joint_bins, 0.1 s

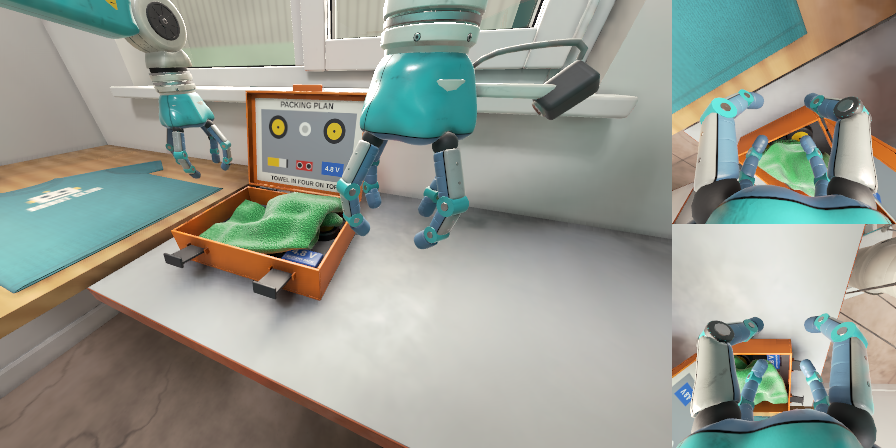R joints 96 37 -86 114 93 -76 -19, 357 -59 150, 1 0 -100, -42 91 0, 62, tips 0 -38 123, 38 0 123, 0 38 123, -38 0 123. L joints 85 43 -85 57 -81 75 26, 613 264 115, 4 -4 -100, 100 -7 4, 61, tips 0 38 123, 37 0 123, 0 -37 123, -38 0 123. Torso joints 391. Base. Head 0 33. Camera 166 0 262, 84 0 -54, 0 -100 0

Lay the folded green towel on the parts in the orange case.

128 128 128 128 128 128 128 125 128 128 128 128 128 128 128 128 128 128 128 128 124 127 130 126 126 123 92 125 128 128 128 128 128 128 128 128 128 128 128 128 128 128 128 128 128 128
